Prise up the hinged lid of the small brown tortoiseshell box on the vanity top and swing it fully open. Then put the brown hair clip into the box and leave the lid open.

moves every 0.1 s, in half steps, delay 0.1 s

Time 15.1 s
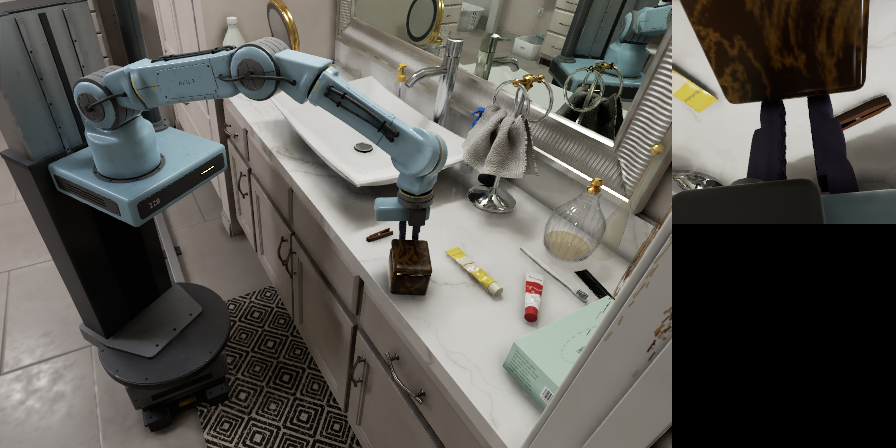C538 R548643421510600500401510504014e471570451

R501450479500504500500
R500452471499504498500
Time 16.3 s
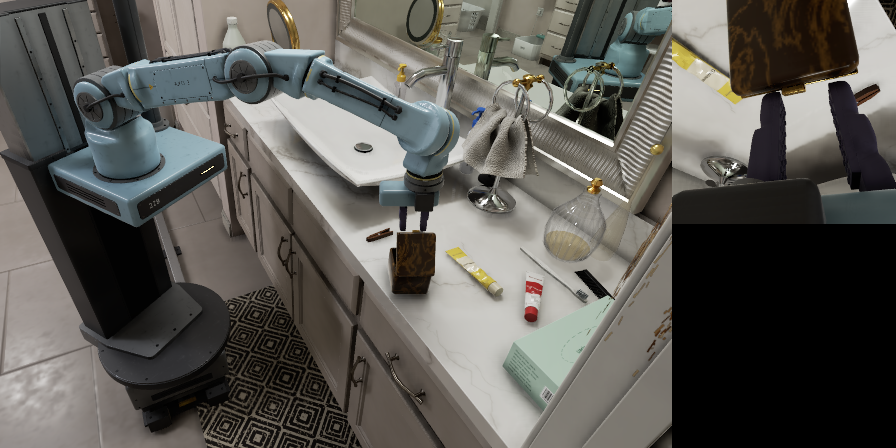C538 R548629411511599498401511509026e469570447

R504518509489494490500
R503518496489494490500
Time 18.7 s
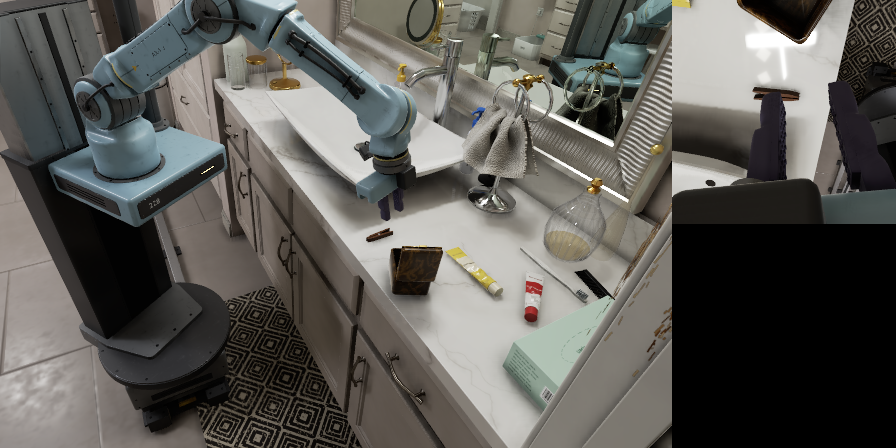C538 R536625421522598498431514429026e456543448

R471540550492418497509
R473546551492418497500
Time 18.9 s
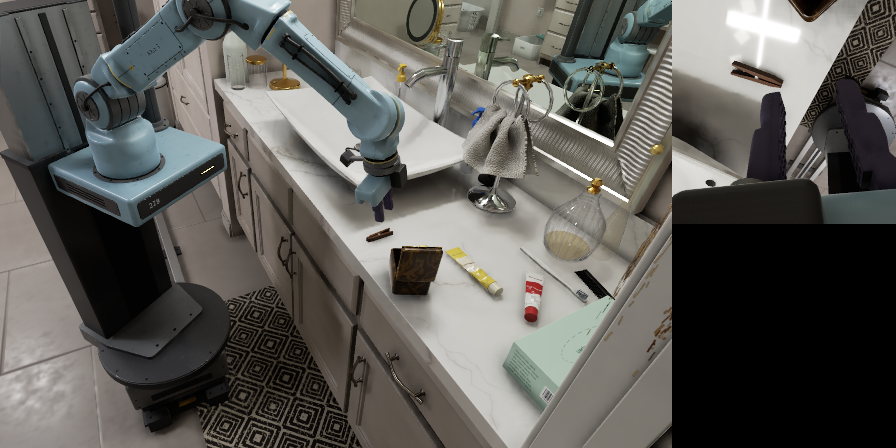C538 R533629427523597502456512411032e453541446

R473550546491420495506
R474554543492424493500
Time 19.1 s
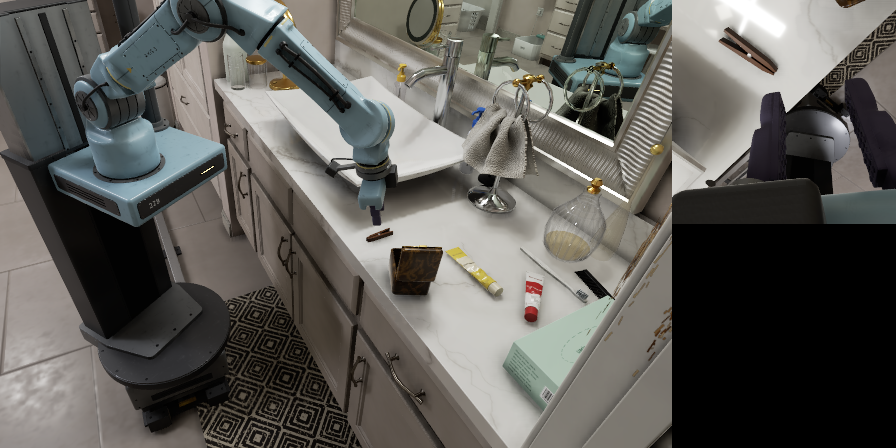C538 R530635432523597505486509401037e452541444

R474556543494428492500
R477558540494436492500
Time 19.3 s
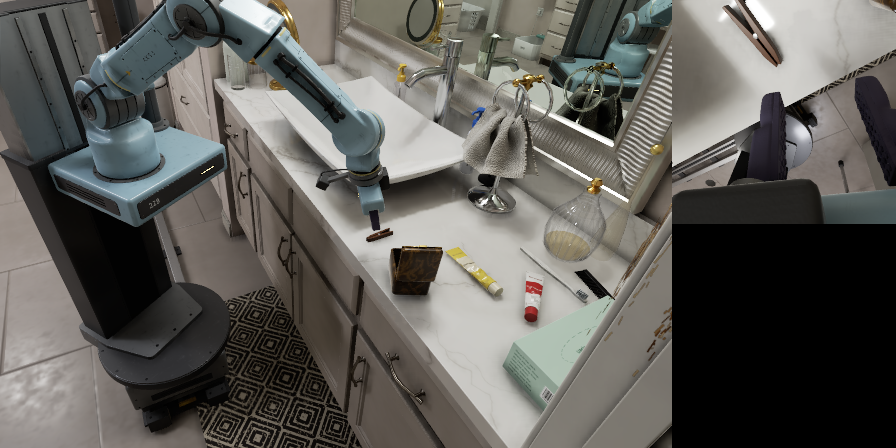C538 R527641437523597509515505401041e451542440

R482552533494450492500
R485542525496466495500
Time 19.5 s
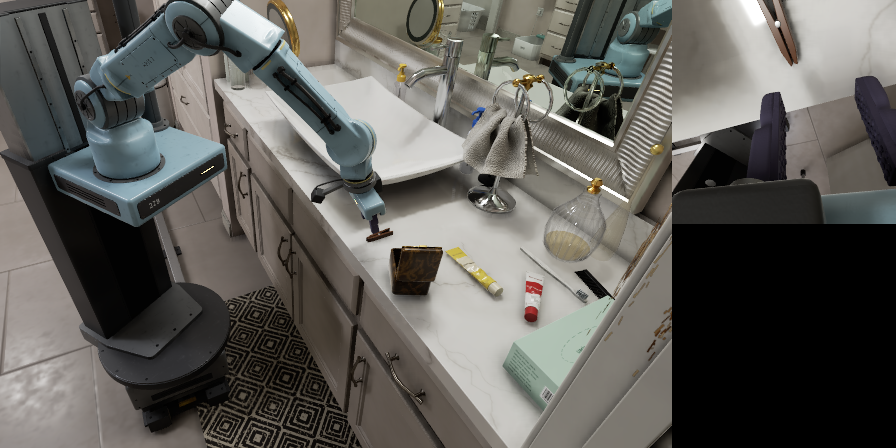C538 R525647441524596512537502407041e451544437

R490530516496480497500
R496516506499492498500
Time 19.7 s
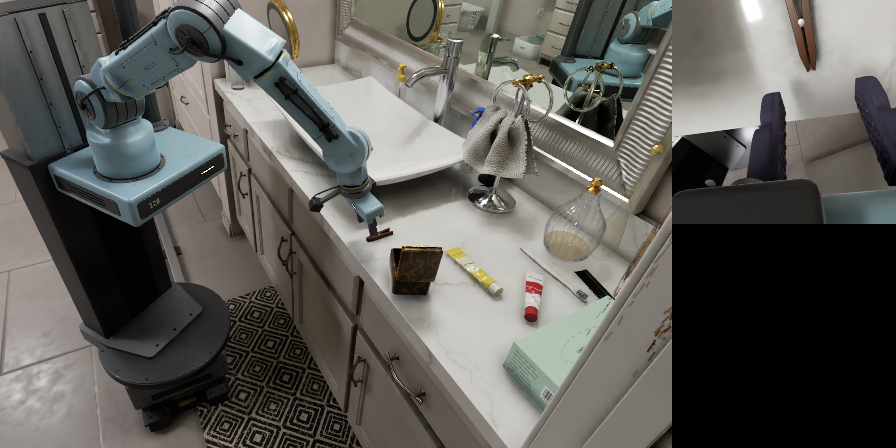C538 R523651443524596513548500412041e451547436

hold
R499500498500500500500
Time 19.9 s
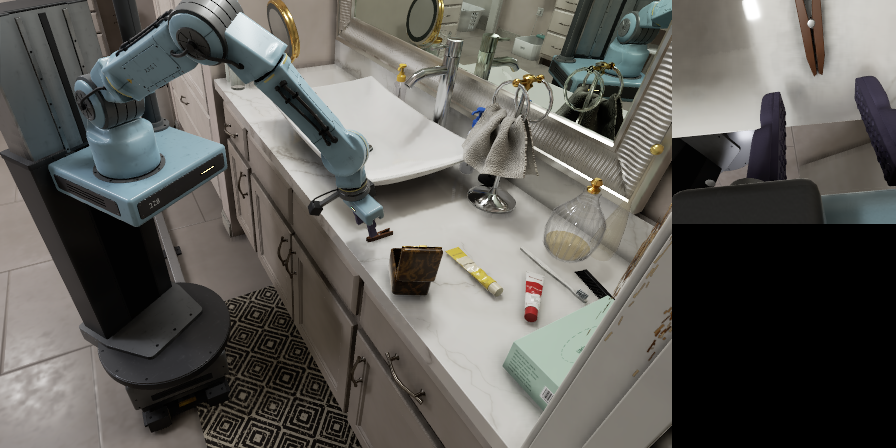C538 R523653444524596513550499413041e452548435

hold
R503500501
R512498503499500503500
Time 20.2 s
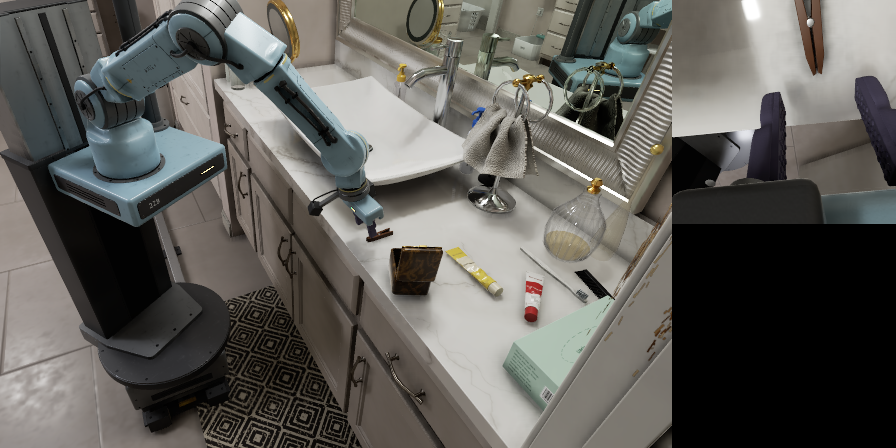C538 R523653444524596513550499413041e452548435

R524502504500500504491e515518504
R535512503498500505500e523530507
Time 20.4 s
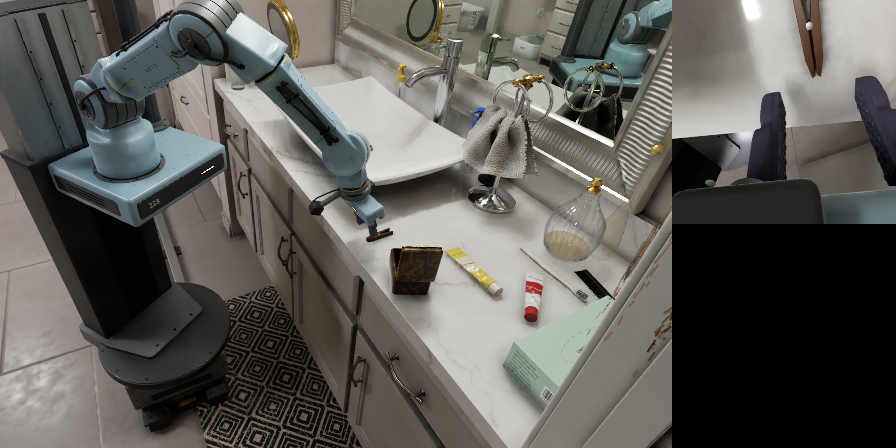C538 R524652444524596513550499413041e453548436

R539520503496500506484
R531526505
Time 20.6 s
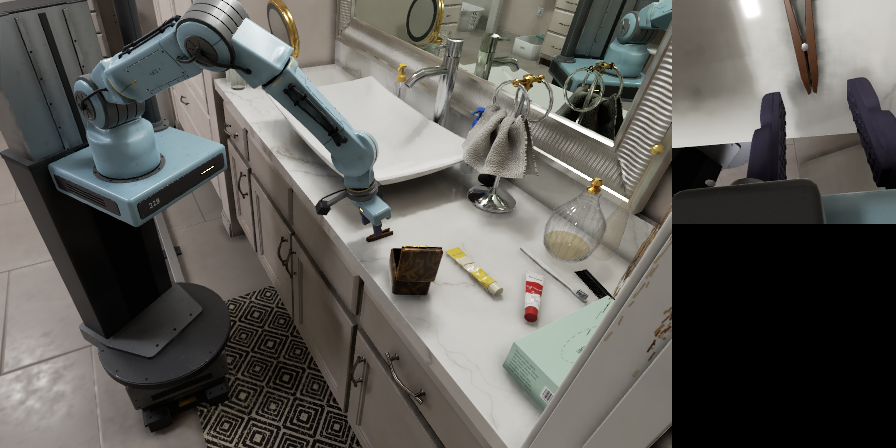C538 R528654444522597513550500413033e455551436

R516530501499500503500
R506526499
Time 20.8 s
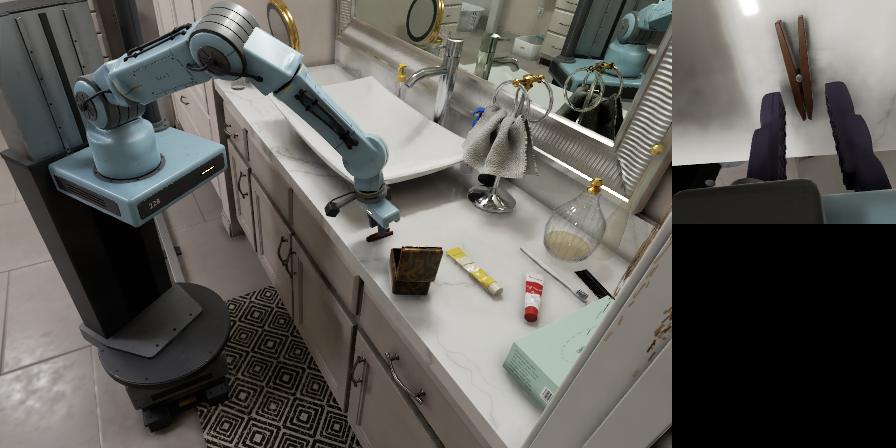C538 R532656445520597512550500413025e459555438

R503518501
R500510500
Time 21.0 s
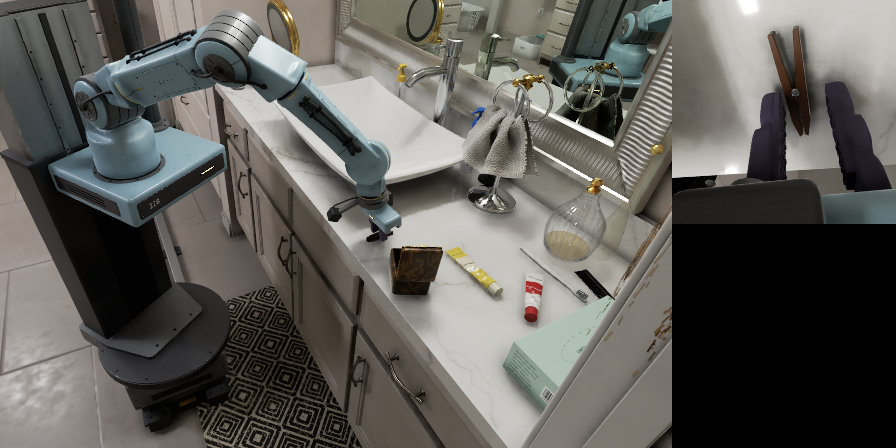C538 R533659445519597512550501413025e460558438

hold
hold
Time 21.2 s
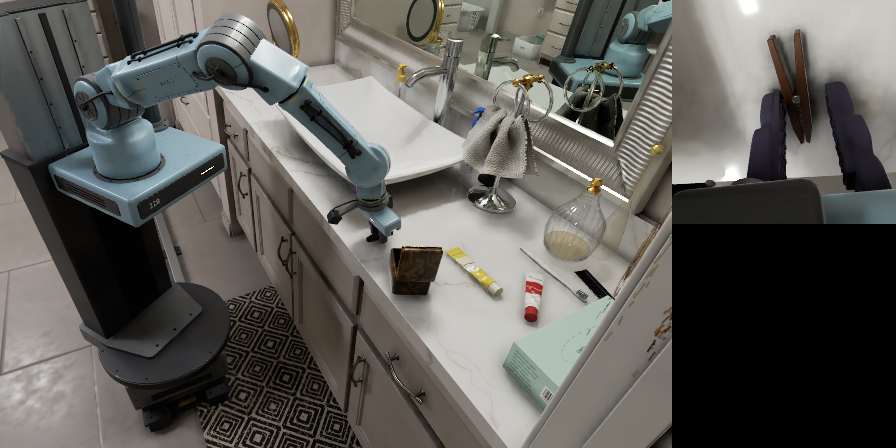C538 R533661445519597512550501413025e460559438

R501500502500500500487
hold
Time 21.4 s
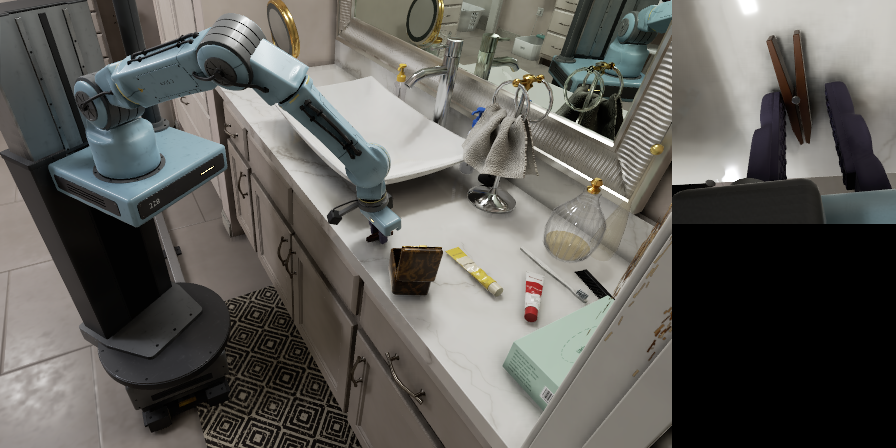C538 R533661445519597512550500413025e460559438

R500500500
hold
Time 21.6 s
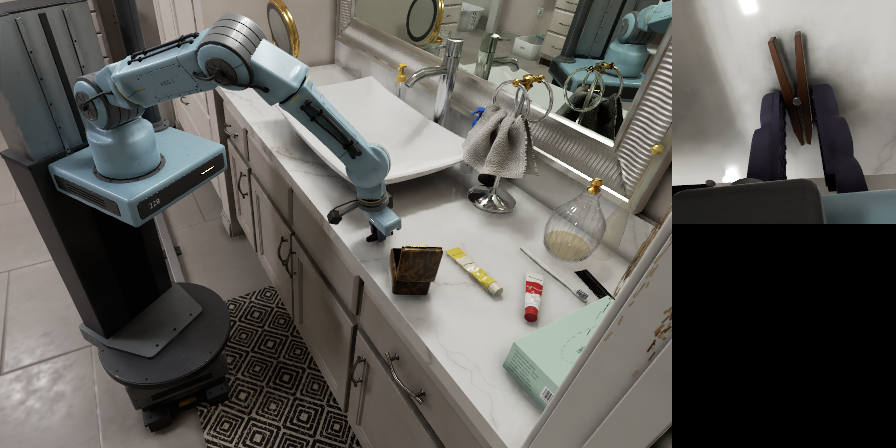C538 R533661445519597512550501413014e461559438

hold
hold
R500484500498508501500
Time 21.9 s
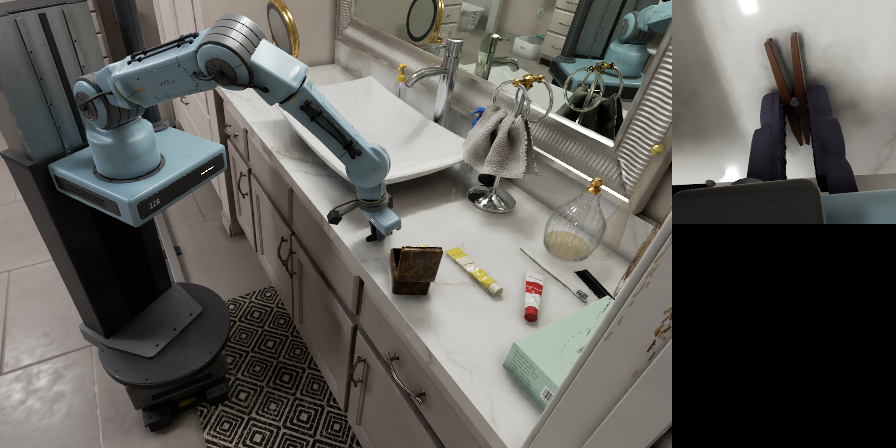C538 R533661445519597512550501413014e461559438

R501466497499520503500
R504452489501536506500
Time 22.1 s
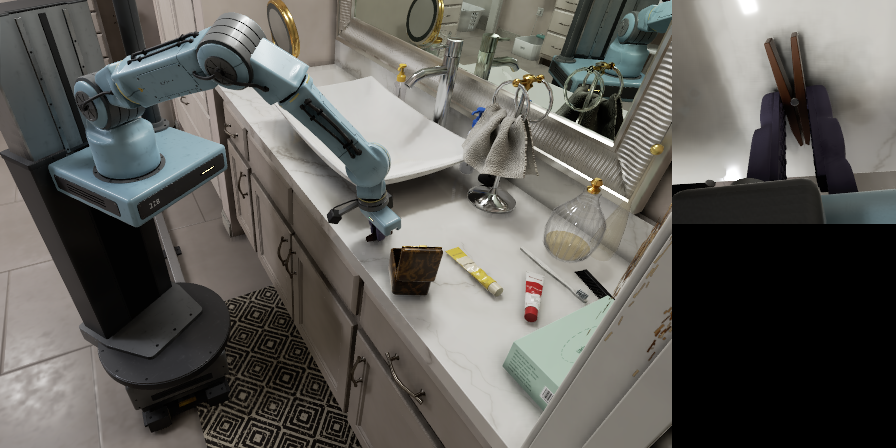C538 R533659445519598511548500412014e460558439

R508444479500552509500
R512440470500568509500
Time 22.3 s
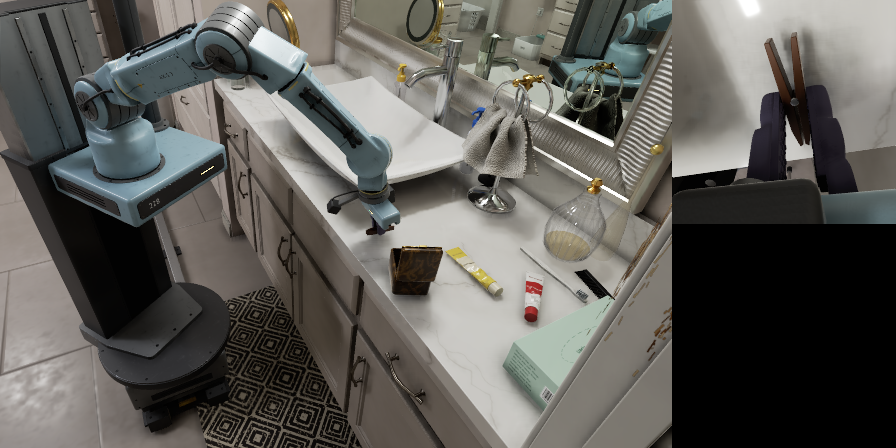C538 R533654444518598509536502407014e460554441

R517440461499580507500
R522450449497584508500
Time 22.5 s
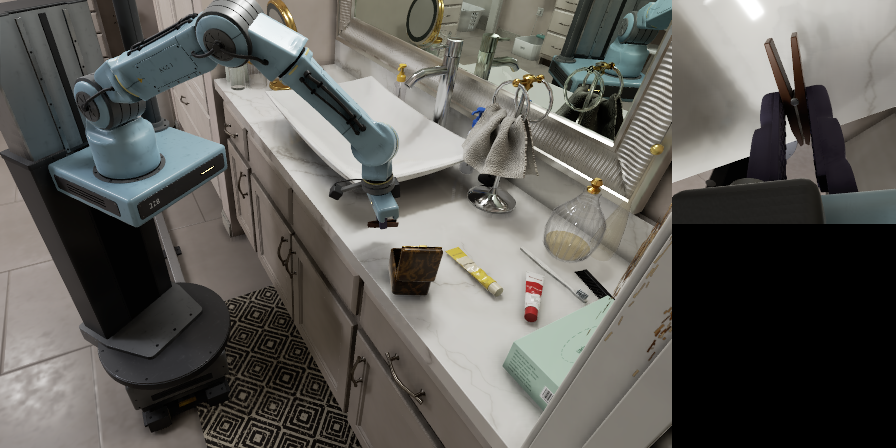C538 R534647441517598504511503401014e460550446

R526458443496586506500
R529468440496586502500
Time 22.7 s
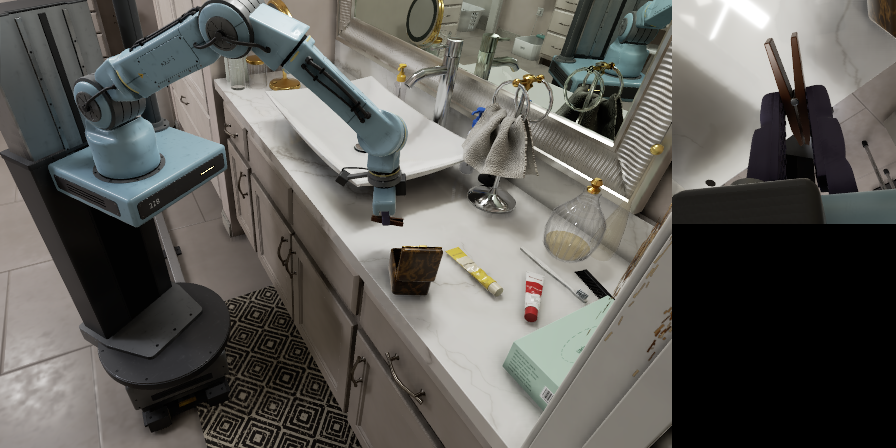C538 R536641435515599499479502402014e461549450

R527472436496582500500
R527478436495570498500
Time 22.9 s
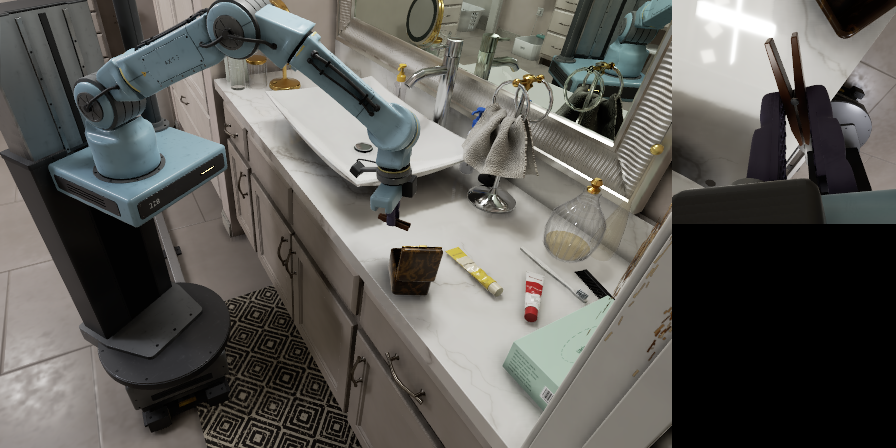C538 R539638429512599493448501415014e463551453

R526486443495556498500
R520496455496538497500
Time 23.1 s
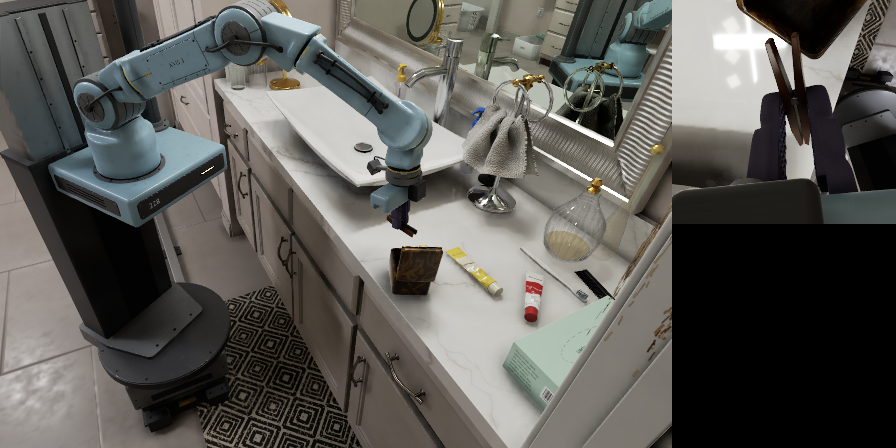C538 R542635422510599489426500432014e466555454

R516502468496524497500
R507502483499512498500
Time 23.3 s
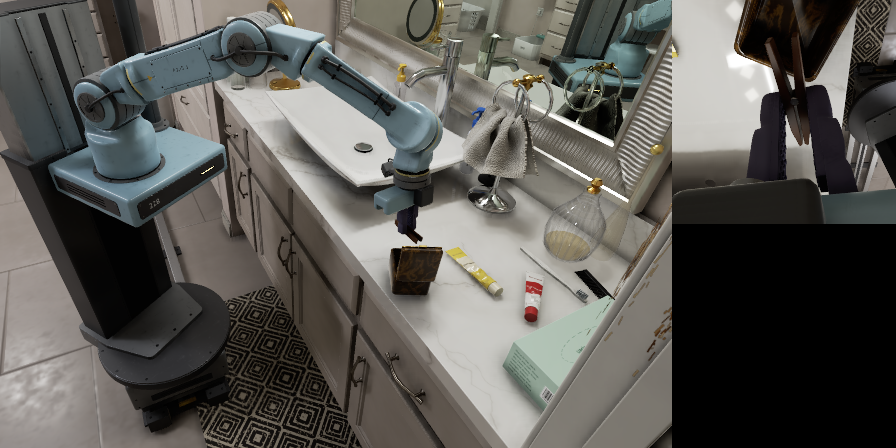C538 R545634416509599486417500445014e468560453

hold
hold
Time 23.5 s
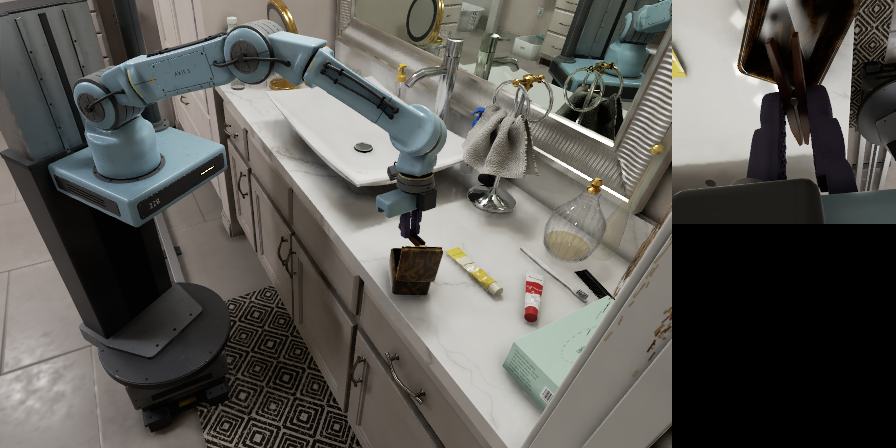C538 R546634414509598485414500449014e469563452

hold
R504508494
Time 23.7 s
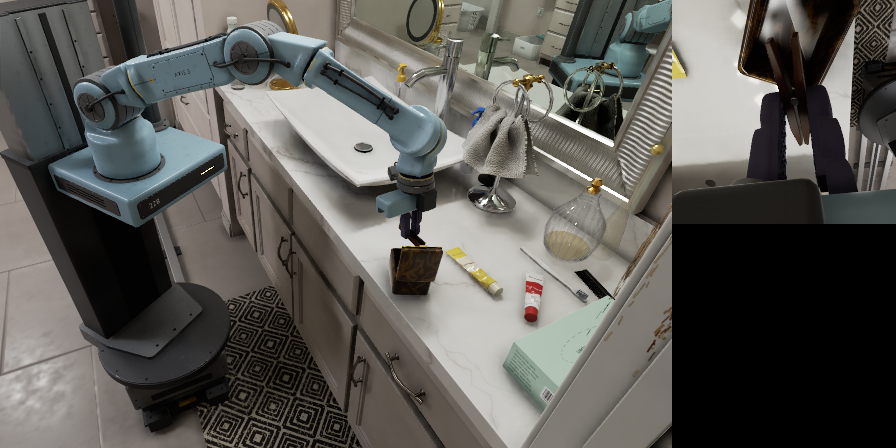C538 R546634414509598485414500449014e469563452

R509518487
R512528483
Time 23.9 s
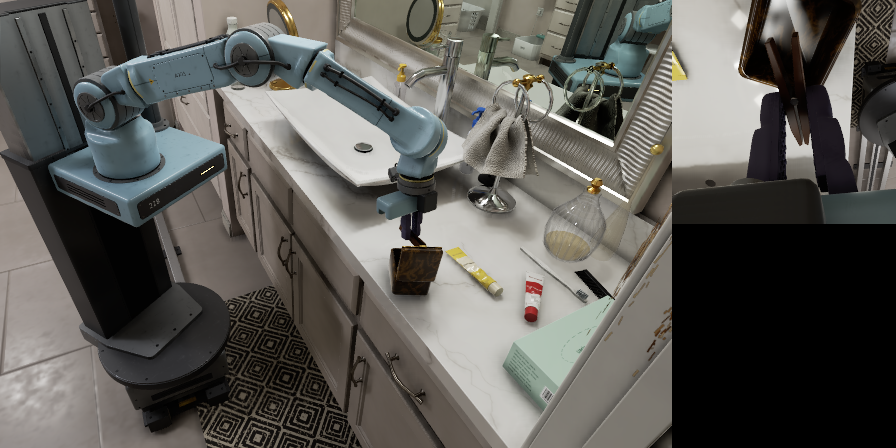C538 R546635413509598485414500449014e469564452

R510532484498502501500
R506532488
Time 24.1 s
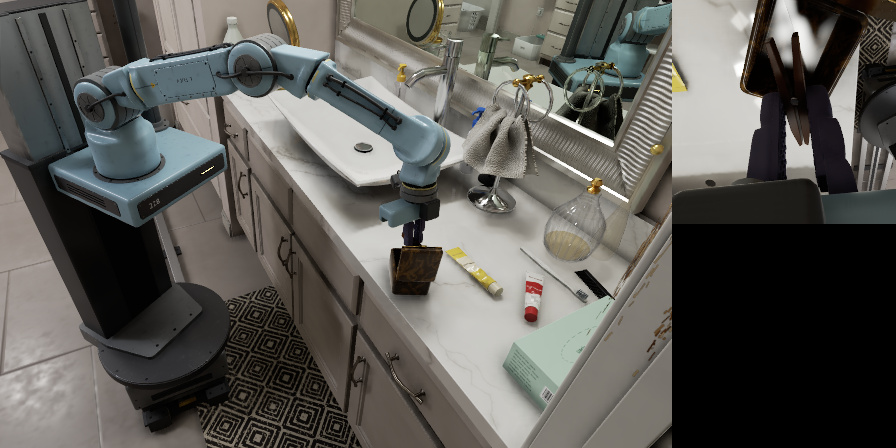C538 R548639412509598485414500449014e470568451

R504532494
R501530497
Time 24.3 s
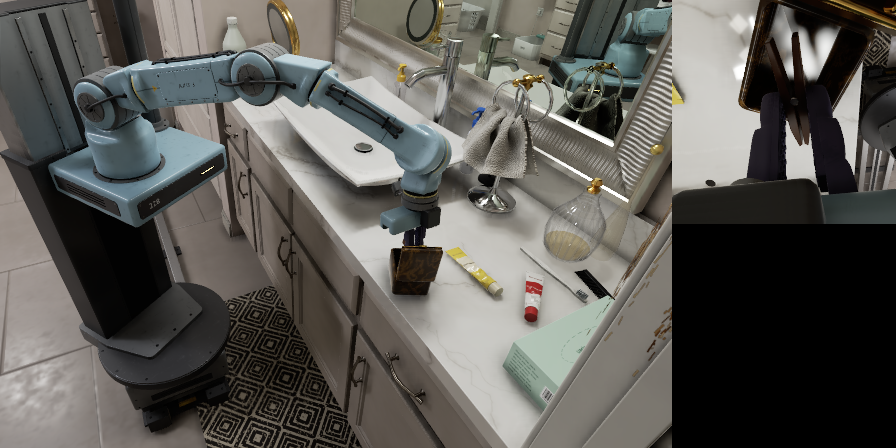C538 R548642411508598484413499450014e471572450

R500528500
R500532500
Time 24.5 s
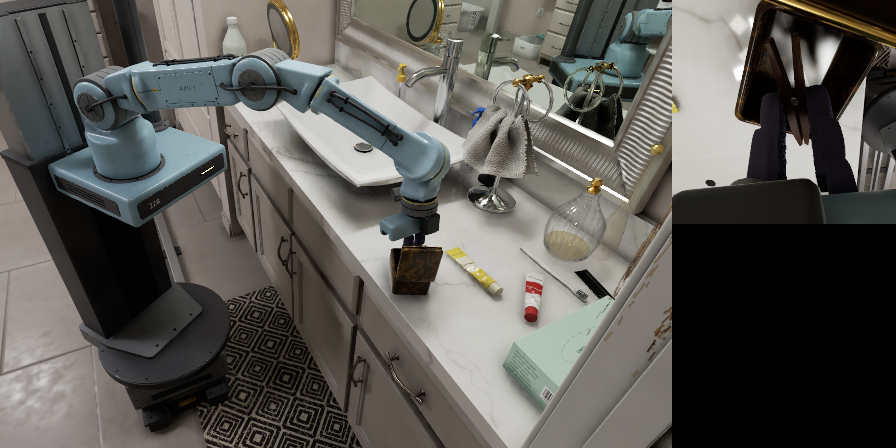C538 R548646410508598484413499450014e472574450

R500536500
R500536500
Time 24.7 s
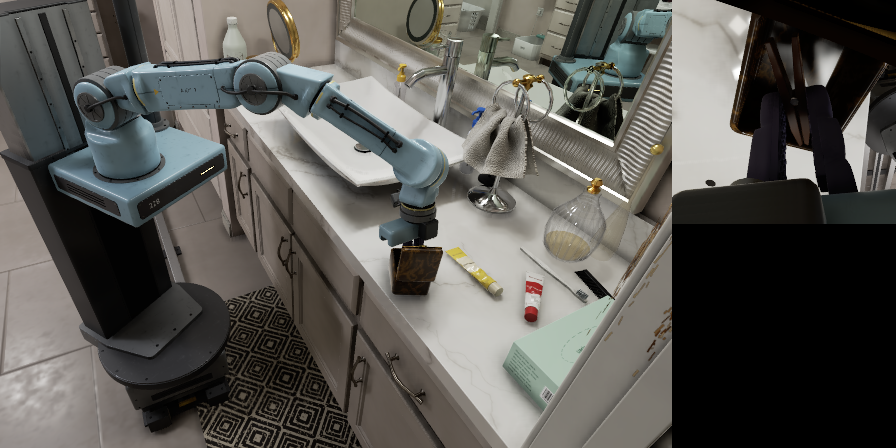C538 R548649410508598484413499450014e472576449

R500534500
R500530500
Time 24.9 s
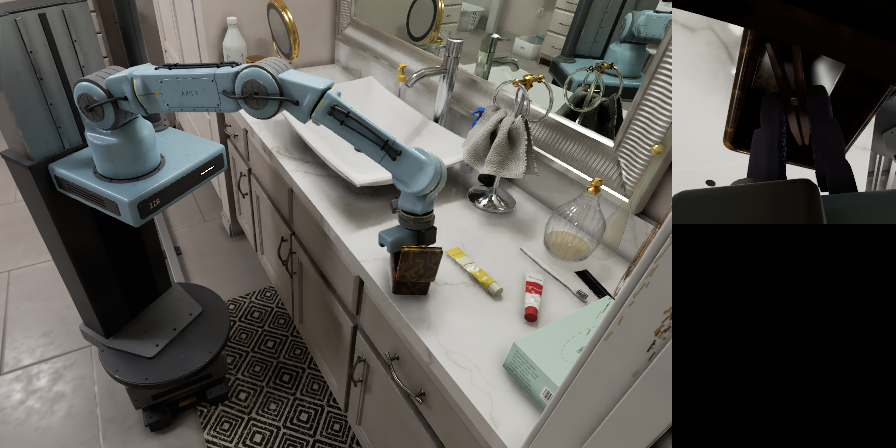C538 R548653410508598484413499450014e473578449

R500524500
R500520500
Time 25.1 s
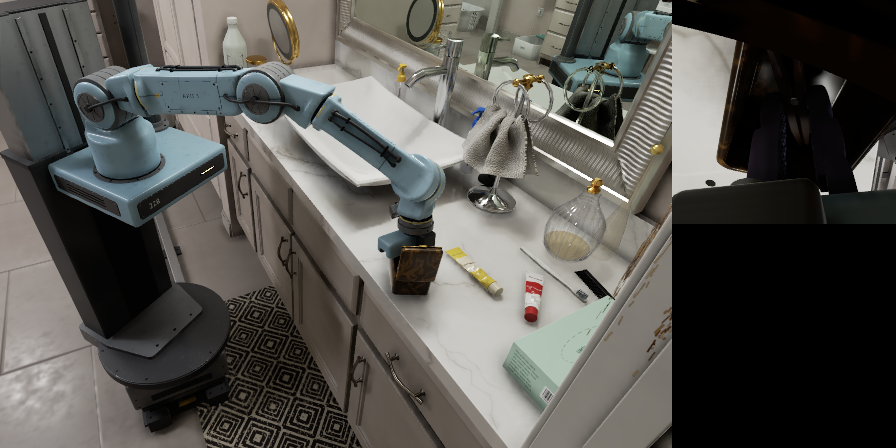C538 R548657410508598484413499450014e473580449

R500514500
R500508500
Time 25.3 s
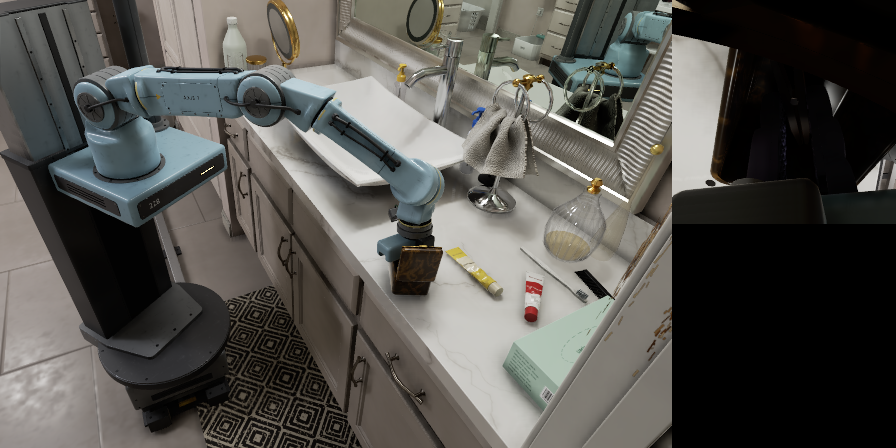C538 R548659410508598484413499450014e473582449

hold
hold
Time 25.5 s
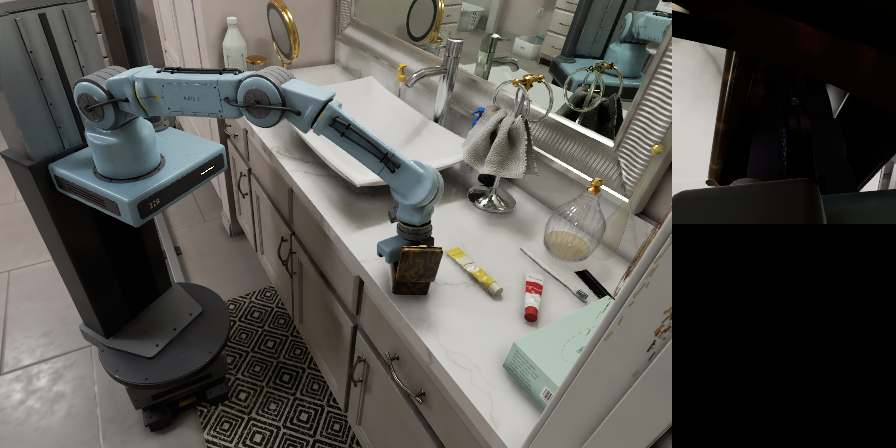C538 R548659410508598484413499450014e473582449

R500500500500500500506
hold
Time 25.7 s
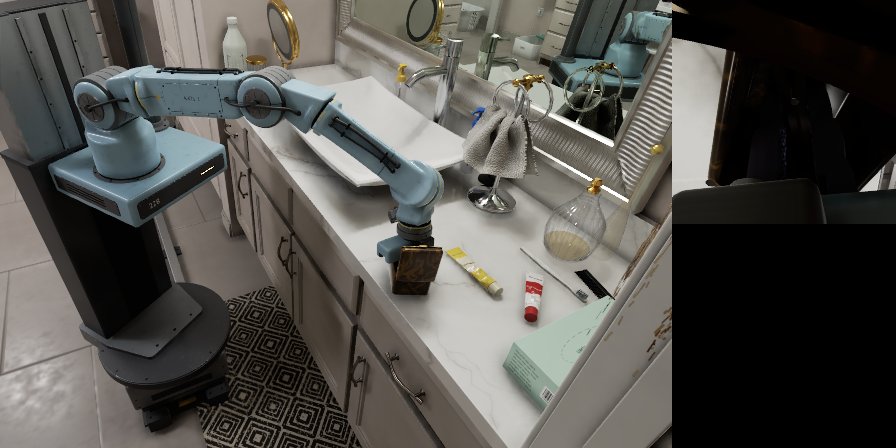C538 R548659410508598484413499450014e473582449

hold
hold
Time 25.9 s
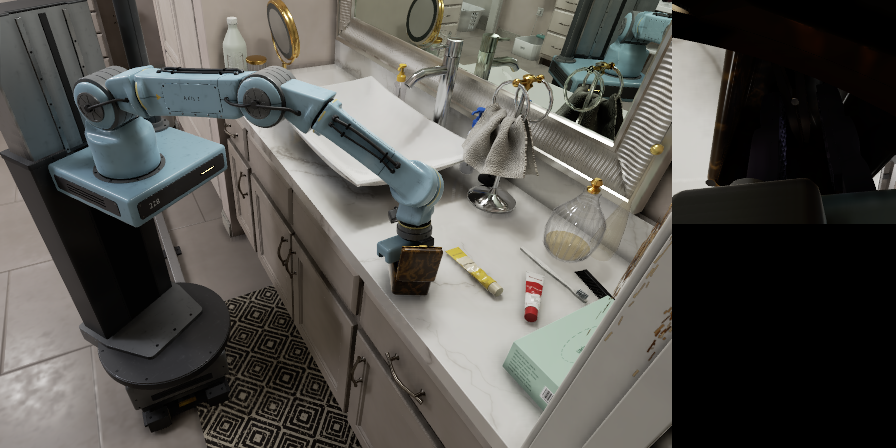C538 R548659410508598484413499450020e473582449

R500498500
R500488500
R500472500
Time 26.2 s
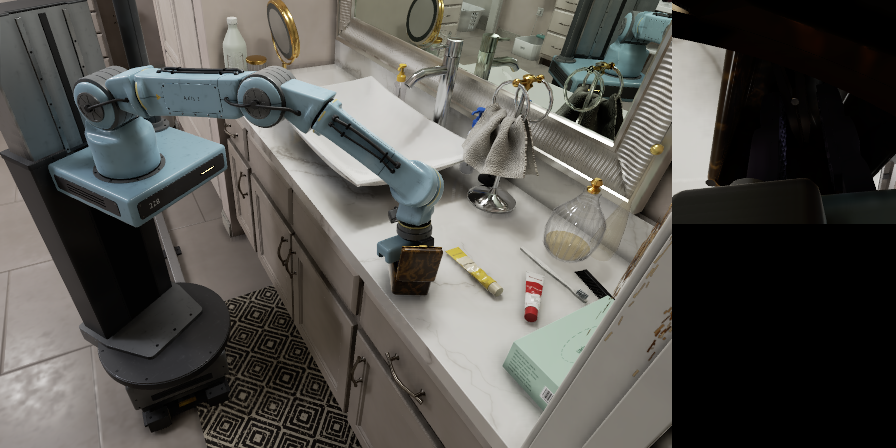C538 R548659410508598484413499450020e473582449

R502452499
R502438499
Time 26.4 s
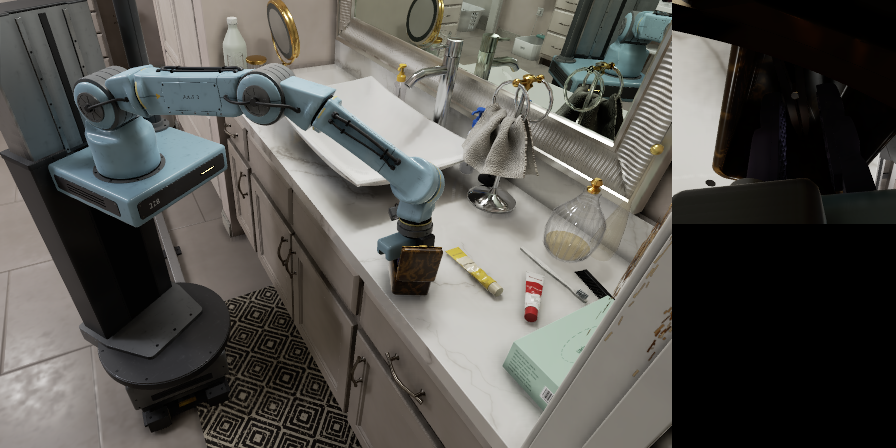C538 R548656410509598484413500450020e473580449

R500424504
R500412509500500500507
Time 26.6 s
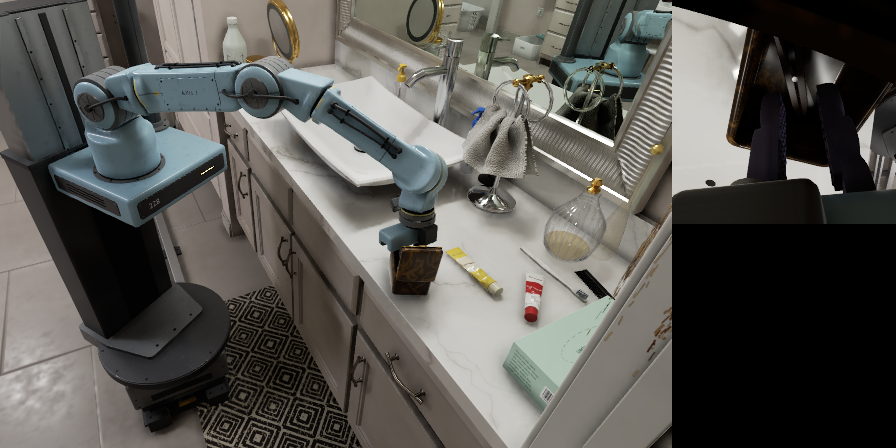C538 R548650410509598484413500450020e472577449

R501408520
R502410532500500500530
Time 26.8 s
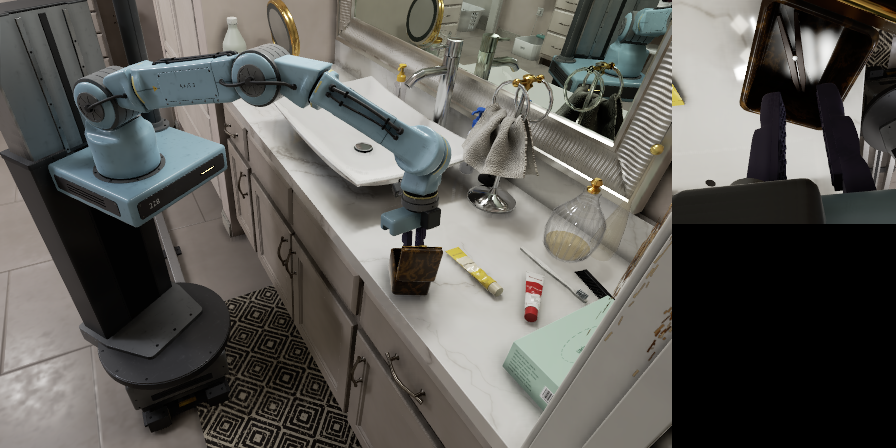C538 R548640411509598484413500450020e471571451

R499420540
R500436538
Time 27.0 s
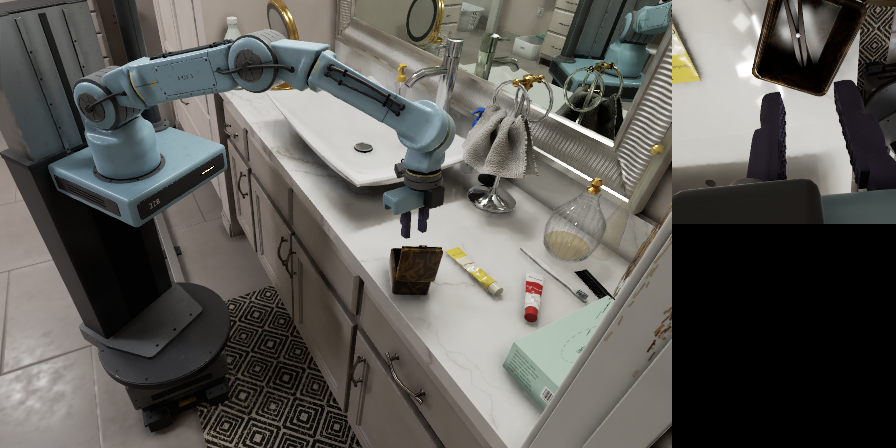C538 R549630415509598484413500450034e470565453

R500456527
R501474520
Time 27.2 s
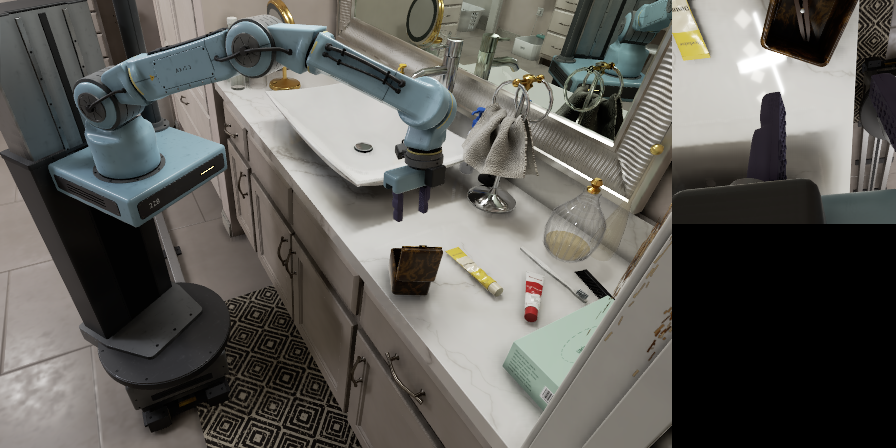C538 R548622419509598484413500450050e469560456

R500488509
hold
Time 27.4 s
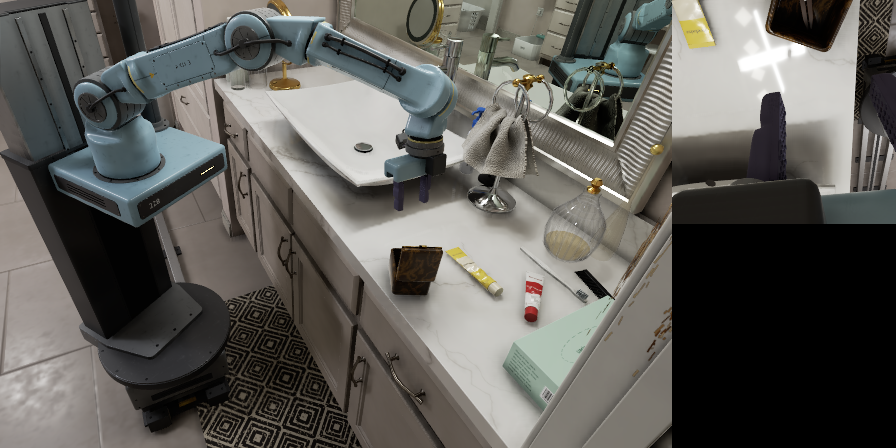C538 R548619421509598484413500450050e469558458

R500500500
hold
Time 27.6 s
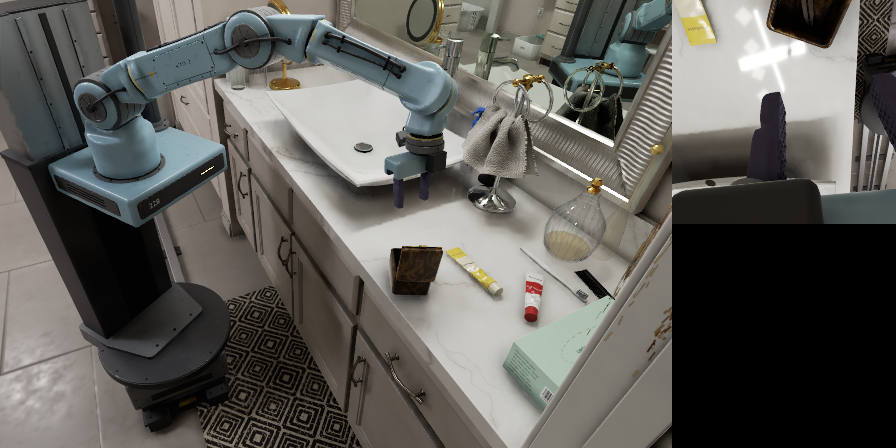C538 R548619421509598484413500450050e468558458

hold
hold
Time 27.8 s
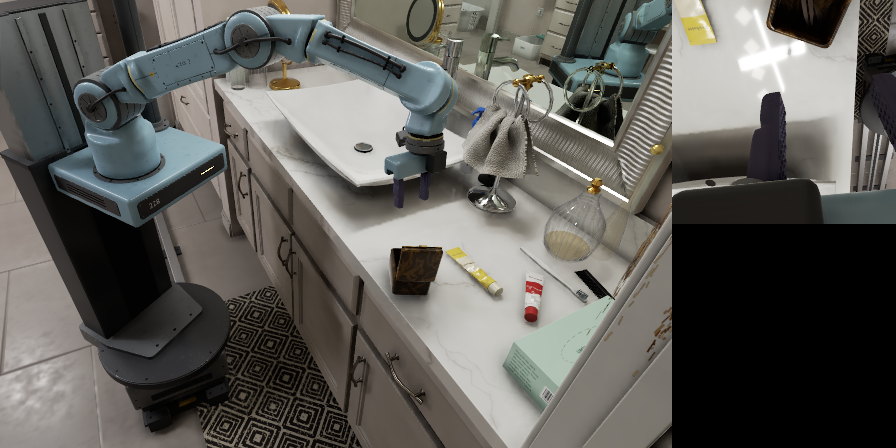C538 R548618422509598484413500450050e468558458

hold
hold
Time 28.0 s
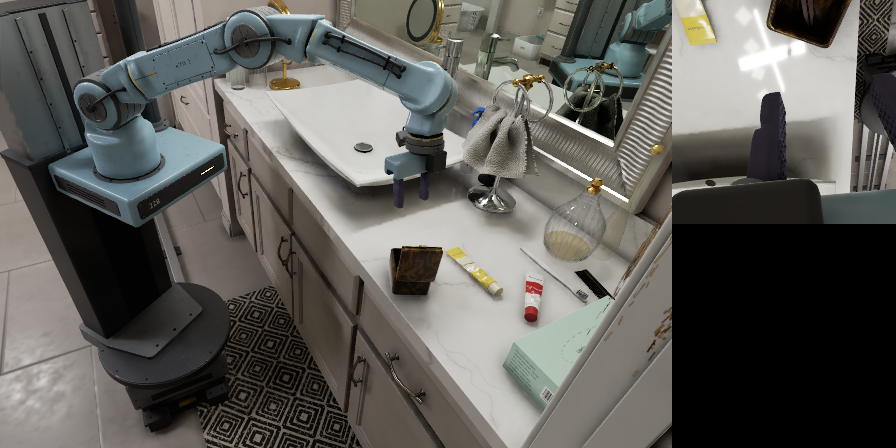C538 R548618422509598484413500450050e468558458

hold
hold
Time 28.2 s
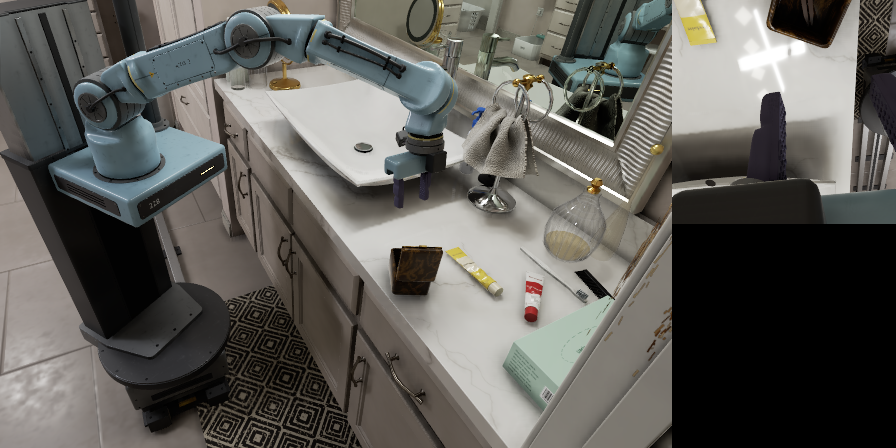C538 R548618422509598484413500450050e468558458

done
